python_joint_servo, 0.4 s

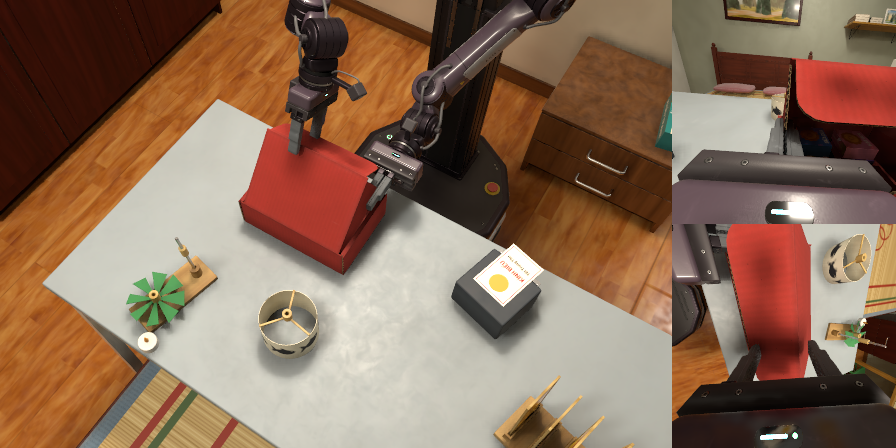R joints 11 14 -33 98 -25 -78 -32, 505 -65 198, 40 1 -92, 92 2 40, 68. L joints -6 -4 -28 59 34 30 13, 516 88 118, 100 2 -6, 2 -100 -1, 2. Torso joints 928. Base. Camera 1103 429 1205, -41 -29 -87, -55 83 -2
right.servo_j([0.188, 0.241, -0.579, 1.708, -0.428, -1.364, -0.557])
right.gripper.move(0.068)
left.servo_j([-0.106, -0.069, -0.492, 1.022, 0.599, 0.525, 0.224])
left.gripper.move(0.002)
torso.move(0.928)
base.move(0.000, 0.000, 0.000)

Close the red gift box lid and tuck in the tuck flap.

right.servo_j([0.256, 0.018, -0.364, 1.466, -0.554, -1.493, -0.684])
left.servo_j([-0.106, -0.072, -0.489, 1.023, 0.601, 0.523, 0.225])
left.gripper.move(0.000)
